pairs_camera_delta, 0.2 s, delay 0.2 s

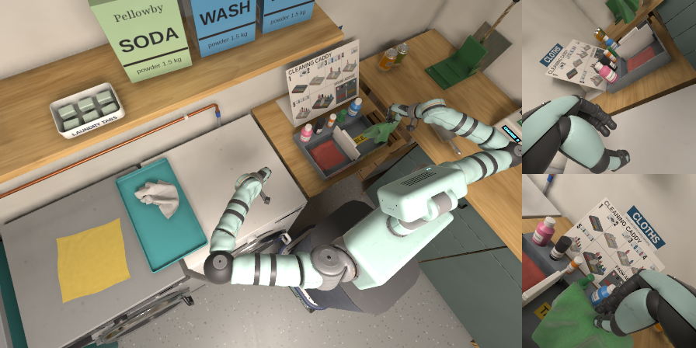R 536 -227 1177, -6 37 93, -53 -80 28, 0, tips 12 30 105, 18 41 105, 4 42 106. L 13 26 1154, -1 32 95, -48 83 -28, 30, tips 13 -18 104, 18 -60 105, 3 -61 105. Base. Camera 1234, 4 -39 -92

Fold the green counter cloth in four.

R: position x=-6 y=+3 z=-4 rotation rx=+0.2 ry=+0.2 rz=-0.1 grip=+1 thumb thumb_x=+1 thumb_y=+12 thumb_z=-4 index index_x=-1 index_y=-7 index_z=-3 middle middle_x=+0 middle_y=-4 middle_z=-2 | L: position x=-5 y=+4 z=-1 rotation rx=+0.2 ry=+0.3 rz=-0.1 grip=+1 thumb thumb_x=+0 thumb_y=-1 thumb_z=+0 index index_x=-1 index_y=-1 index_z=+0 middle middle_x=+0 middle_y=+0 middle_z=+0 | base forward=+0 left=-6 turn_left=+0.0
